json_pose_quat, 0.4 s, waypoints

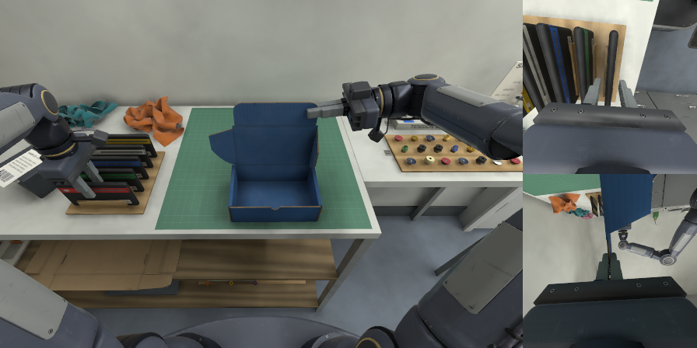R 508 -112 1058, 0 99 -17, -100 0 0, 2. L 422 403 907, 0 0 -100, -100 0 0, 33. Base. Head 0 49. Camera 50 0 1379, 66 0 -75, 0 -100 0
{"right": {"position": [0.508, -0.112, 1.058], "rotation": [0.456, -0.539, 0.541, 0.457], "gripper": 0.002}, "left": {"position": [0.422, 0.403, 0.907], "rotation": [0.001, 0.706, -0.709, 0.002], "gripper": 0.033}, "base": [0.000, 0.000, 0.000], "head": [-0.002, 0.854]}

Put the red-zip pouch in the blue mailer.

{"right": {"position": [0.508, -0.111, 1.057], "rotation": [0.453, -0.542, 0.544, 0.453], "gripper": 0.000}, "left": {"position": [0.422, 0.402, 0.908], "rotation": [0.001, 0.705, -0.709, 0.003], "gripper": 0.010}}
